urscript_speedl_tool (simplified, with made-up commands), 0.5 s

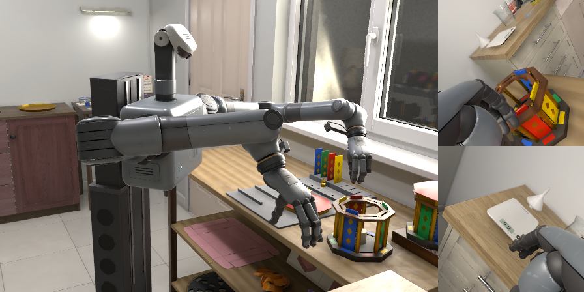R 175 439 909, 0 100 0, 66 0 -75, 96, tips 17 -13 122, 29 106 123, 6 107 125, -18 107 121. L 453 486 1385, 1 100 -8, -2 8 100, 18, tips 17 -29 124, 25 -64 124, 6 -64 125, -13 -40 66. Base. Camera 665, 1 27 96, 100 -2 0

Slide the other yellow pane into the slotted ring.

right: speedl(in_tool([0.000, 0.000, 0.000, 0.00, 0.00, 0.00]), a=5)
right: rq_move(0)
right: set_thumb([0.000, 0.000, 0.000])
right: set_index([0.000, 0.000, 0.000])
right: set_middle([0.000, 0.000, 0.000])
right: set_ring([0.000, 0.000, 0.000])
left: speedl(in_tool([-0.034, 0.232, -0.025, 0.02, -0.02, -0.30]), a=5)
left: rq_move(207)
left: set_thumb([0.000, 0.000, 0.000])
left: set_index([0.000, 0.000, 0.000])
left: set_middle([0.000, 0.000, 0.000])
left: set_ring([0.000, 0.000, 0.000])
set_base([0.000, 0.000, 0.000])
